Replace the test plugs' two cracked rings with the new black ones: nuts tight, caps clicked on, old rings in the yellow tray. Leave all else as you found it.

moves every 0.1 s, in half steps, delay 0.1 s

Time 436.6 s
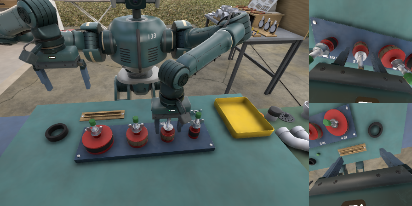C541 R436576353500600500401500490110e373541389 L516605334500600500400500490062e571538384

L500500500500500500460
L500500500500500500460
L500500500500500500490
L500500500500500500490
L500500500500500500490
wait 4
L500472500
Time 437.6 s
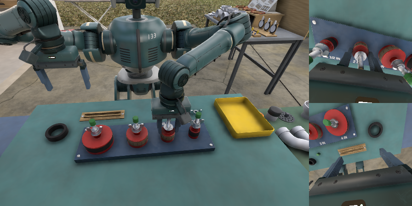C541 R436576353500600500401500490110e373541389 L516605334500600500400500490047e571538384

L500444500e495472512
L500430500
L500432500
L502430500
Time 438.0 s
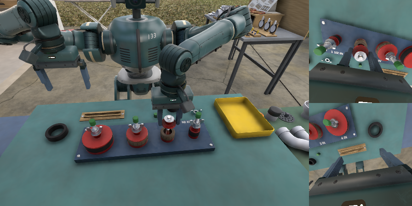C541 R436576353500600500401500490110e373541389 L516594334500600500400500490047e570534386

L510434499
L545460491
L581488486e541500519
L601502483e550508524
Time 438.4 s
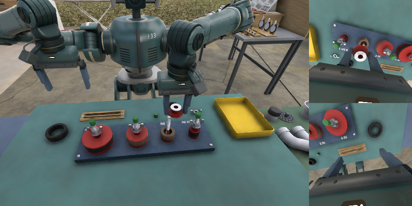C541 R435577353500600500401500490110e373541389 L523583333500600500400500490047e571530388

L606500482e549512522
L606500482e545514521
L606502482
L605508484
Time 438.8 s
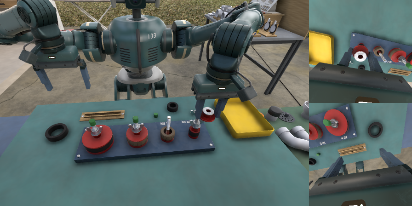C541 R436576353500600500401500490110e373541389 L546583329499600500400499490047e582532393

L599514483
L581524486
L559532490
L538536495
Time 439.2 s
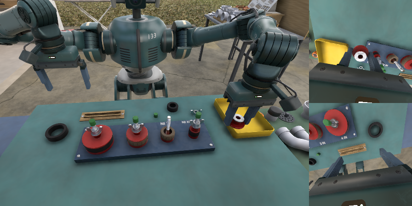C541 R436576353500600500401500490110e373541389 L566587325499600500400499490047e589537396

L526538496
L516540497e506510500
L510540499
L504542500
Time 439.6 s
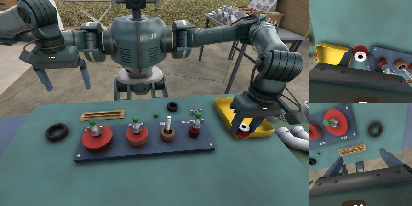C541 R436577353500600500401500490110e373541389 L571595324500600500400500490047e592541396

L502544500
L502544498
L500544500
L500544500
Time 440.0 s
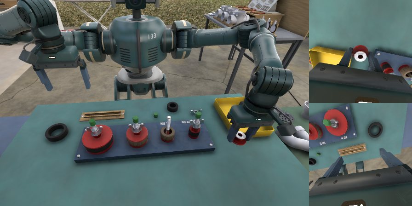C541 R436576353500600500401500490110e373541389 L572605324500600500400500490047e593545396

L500544500
L500542500
L500540500
L500534502
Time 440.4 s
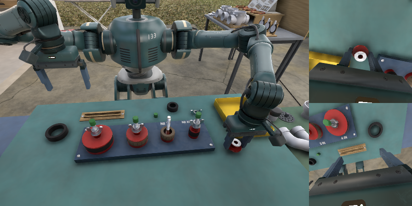C541 R436576353500600500401500490110e373541389 L572615324500600500400500490047e594549395

L500524500
L500510500
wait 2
L500502500
L500500500500500498516
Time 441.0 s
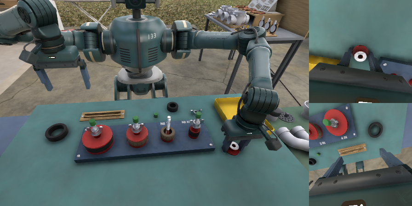C541 R436576353500600500401500490110e373541389 L572618324500600500400500490047e594551395

hold
L500500500500500500500
hold
L500494500
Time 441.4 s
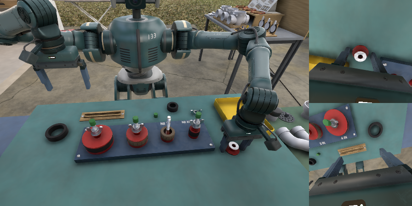C541 R436577353500600500401500490110e373541389 L572618324500600500400500490063e594551395

L500468500
L500438500e496470506
L500414498e491460507
L496402500e488460505
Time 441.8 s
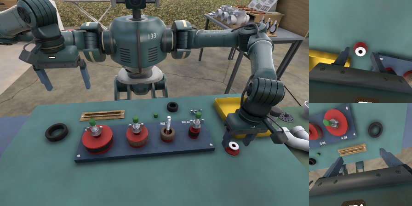C541 R436576353500600500401500490110e373541389 L572609324500600500400500490063e594548395

L486400501e484460505
L472406504
L445422508
L423440512
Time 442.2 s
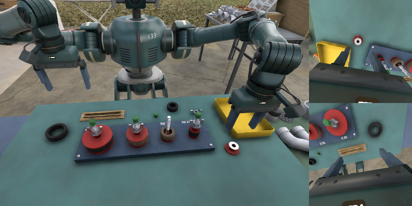C541 R436576353500600500401500490110e373541389 L567588325500600500400500490063e591539396

L407464515
L401486517
L399496517e463480485
L399500517e459480485
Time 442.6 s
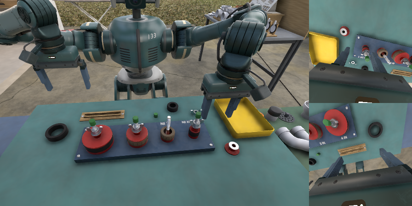C541 R436576353500600500401500490110e373541389 L546581328500600500400500490063e584533394

L399508517e459486483
L403520517e459494479
L415544516e466506477
L429568513e472518476
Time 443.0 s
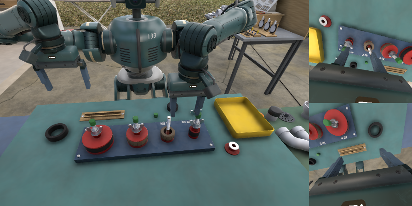C541 R436576353500600500401500490110e373541389 L525584332501600500400501490063e575530390

L455588507e484528477
L478594502e495532480
L494580502
L498556502
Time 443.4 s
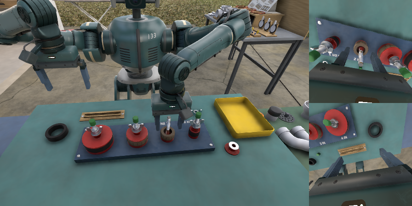C541 R436576353500600500401500490110e373541389 L516603334501600501400501490063e570536385

L500530500
hold
hold
hold
hold
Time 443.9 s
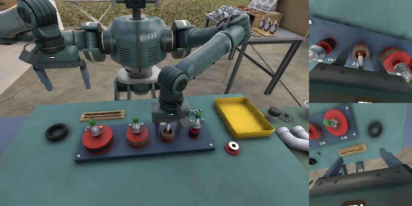C541 R436576353500600500401500490110e373541389 L516609334500600500400500490063e571539383

L500500500500500500479
hold
hold
hold
hold
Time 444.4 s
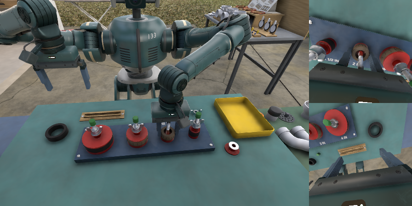C541 R436576353500600500401500490110e373541389 L516609334500600500400500490049e571539383

hold
hold
L500500500500500500490
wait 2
L500494500
L500468500
R504502502500502500460 L500436500
R529510508500502500460 L500412500
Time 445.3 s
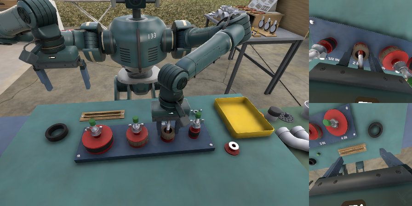C541 R436577353500600500401500490110e373541389 L516606334500600500400500490049e571538384

R559518514500500500460 L500398498e491458519
R581524520500500500468 L504398500e488458521
R594530525 L512402505500500500500e494464522
R598532525 L542438523e532476532
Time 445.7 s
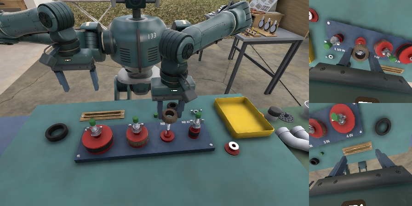C541 R447580356499600500400499491081e379539384 L516585334500600500400500490049e569529387

R598532525 L575474540
R600532525e577484461 L593494549
R598532525e583484466 L595500551
R598532525 L595500551
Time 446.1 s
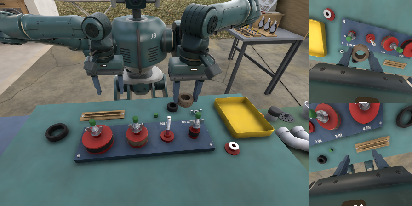C541 R469587361499600500400499491067e395535375 L530576341500600500400500490049e581527397

R598532525 L595500549
R600532525 L593500551e567520567
R598532525 L593500551e561522571
R596532525 L593500551
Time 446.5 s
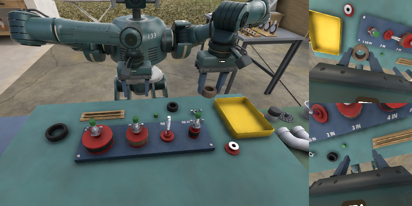C541 R491594367499600501400499491067e416534368 L551576352500600500400500490049e598531411

R598532525 L593500549
R598532525e600508503 L595500549
R592530525 L593506549
R579524520 L589522549500502500500
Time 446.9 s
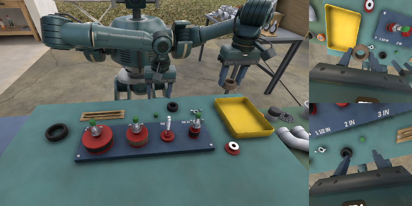C541 R512602373499600501400499491067e438536367 L572576363500600500400500490049e610539426

R557518512 L581542544
R530510506 L562566533502500498500
L540584523
L521578512
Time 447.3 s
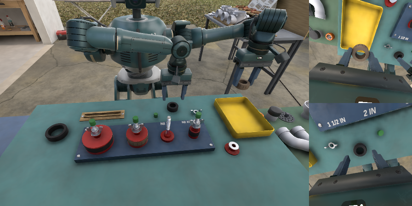C541 R525606377499600501400499491067e451539369 L589586373499600500400499491049e617553439

L508560505
L502534500
hold
hold
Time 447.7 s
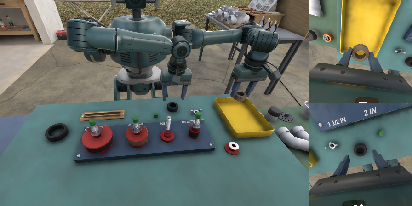C541 R525606377500600500400500491067e451539369 L592599374500600500400500491049e619559443

hold
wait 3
R500528500 L500528498
R500554500498500500500 L500558496e502508506
R502558502 L502568494
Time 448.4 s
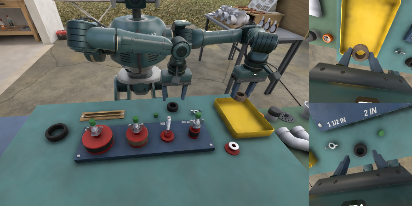C541 R525608377500600500400500491067e451540368 L592601374500600500400500491049e619559443

R502546502 L502560494498498500500
R500526502 L500544496
R500510500 L500524498
L500508500
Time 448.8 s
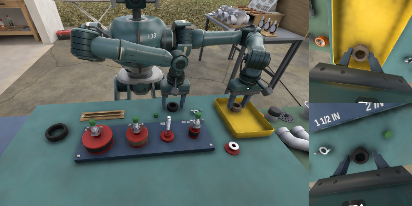C541 R525618377500600500400500490067e452545367 L592614373500600500400500490049e619561443

hold
L500500500
R500500500500500500475
hold
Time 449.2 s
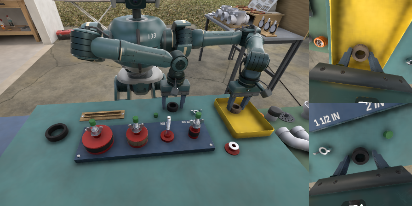C541 R525618377500600500400500490067e452545367 L592615373500600500400500490049e619562443

hold
hold
hold
hold
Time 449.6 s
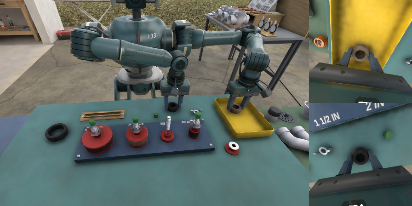C541 R525618377500600500400500490047e452545367 L592615373500600500400500490049e619562443

L500500500500500500510
R500500500500500500495
hold
hold
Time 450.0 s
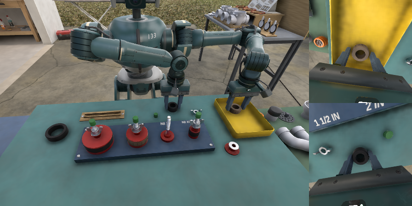C541 R525618377500600500400500490045e452545367 L592615373500600500400500490059e619562443

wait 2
R500494500 L498496500
R500470502 L498470496
R500440500 L493446485500500500508
R500416500 L481454455
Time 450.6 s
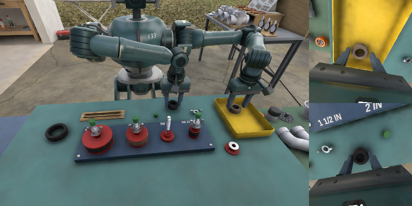C541 R525613377500600499400500490045e452544368 L592611372500600500400500490059e619561443

R498404494 L467476423
R494404477e487458515 L461490407
R491414461e485466513 L459498405
R486434439e486484503 L459500403
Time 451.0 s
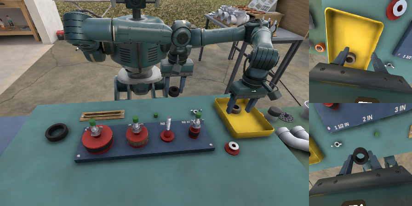C541 R524593374500600499400500491045e449535370 L585605355500600500401500490067e614551427

R482456416e486500497 L459502403
R481478404500498500500e490510493 L461502403
R479492400500498500500e497516492 L463500407
R479498400 L467500423
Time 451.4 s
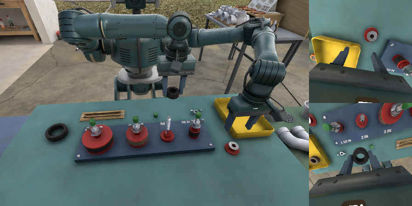C541 R521585355500600500401500490045e447534370 L576605334500600501401500490067e603546407

R479500406 L476502444
R484500423 L490500471
R488500445 L499500492
R494500471
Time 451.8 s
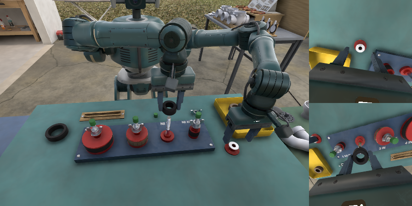C541 R516584336500600500401500490045e449538369 L571606324500600500400500490067e594546396

L500500500
hold
R502500500
hold
hold
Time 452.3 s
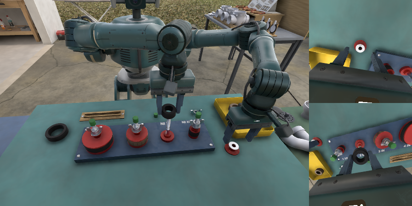C541 R516585334500600499401500490045e450539369 L571606324500600500400500490067e594546396

hold
R504526500
R506556498
R504576496
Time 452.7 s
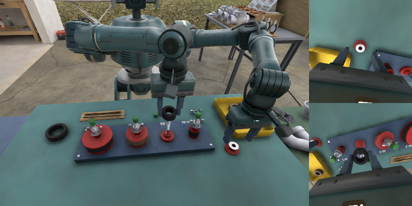C541 R517589334500600500401500490045e450540368 L571606324500600500400500490067e594546396

R500582498
R500574500
R500556498
R500538500
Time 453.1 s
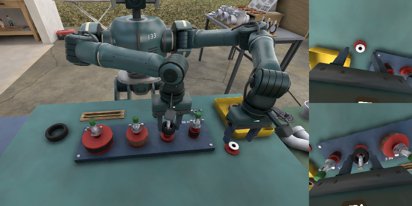C541 R517605334500600500401500490047e448548365 L571606324500600500400500490067e594546396

R500524500
R500512500
hold
R500500500500500500490
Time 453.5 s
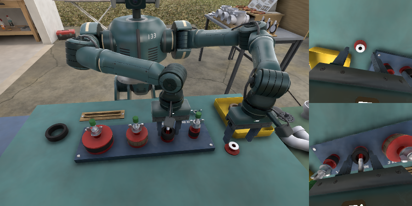C541 R517610334500600500401500490049e448551364 L571606324500600500400500490067e594546396

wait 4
R500504500 L500528500
R500506500 L500556500
R500506498 L502562500
R500502498500500500514 L502548500
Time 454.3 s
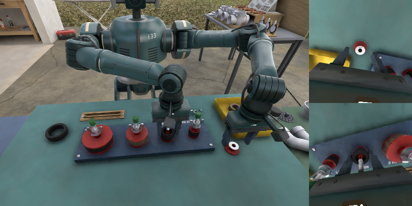C541 R517610334500600500401500490049e448551364 L571612324500600500400500490067e595549395

L500528500
L500510500
hold
L500498500500500500460
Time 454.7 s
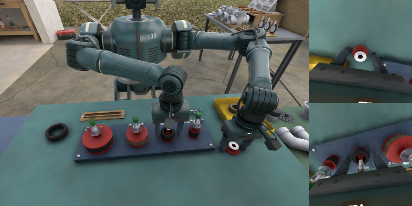C541 R517611334500600500401500490063e448551364 L571618324500600500401500490067e595552395

L500500500500500500460
L500500500500500500460
L500500500500500500460
L500500500500500500490
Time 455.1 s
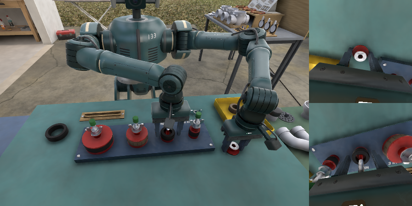C541 R517611334500600500401500490063e448551364 L571618324500600500401500490047e595552395

L500500500500500500490
L500500500500500500490
hold
R500496500500500500540
R500470502500500500540
R500440502500500500540 L500494500
